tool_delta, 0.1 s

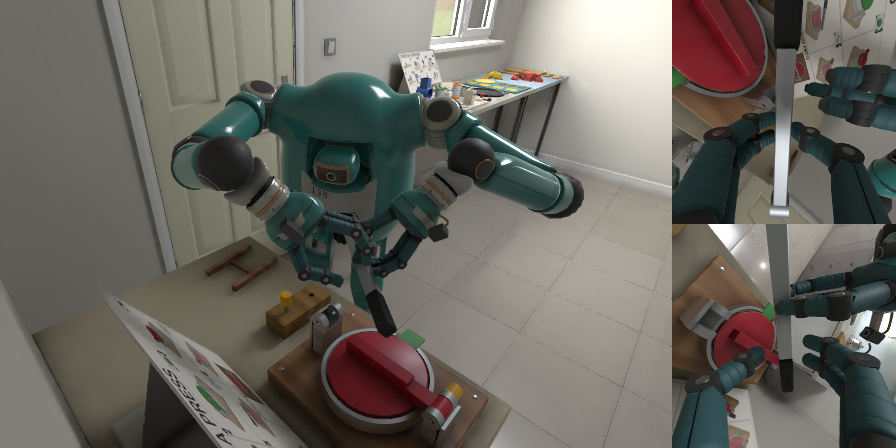R 33 356 472, 73 69 0, 68 -72 12, 41, tips 0 -30 145, 12 28 147, -12 28 146. L 64 381 521, -69 68 -25, -68 -72 -11, 11, tips 0 14 145, 12 -15 146, -12 -15 147. Base. Camera 579, 2 51 86, 100 -4 0

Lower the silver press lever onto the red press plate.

R517481459501498508501t500500500i500501500m500501500 L502500500503501498489t500469481i500524488m500528486
